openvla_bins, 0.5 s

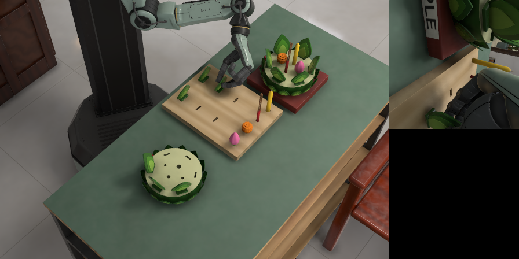R 101 -164 1847, -67 73 15, 72 68 -13, 7, tips 19 39 149, 31 65 151, 8 65 150, -14 48 80. Base. Camera 1480, -1 -58 -81

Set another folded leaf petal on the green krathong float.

128 114 109 128 128 128 0 130 144 122 127 118 125 127 125 125 128 128 123 128 128 128
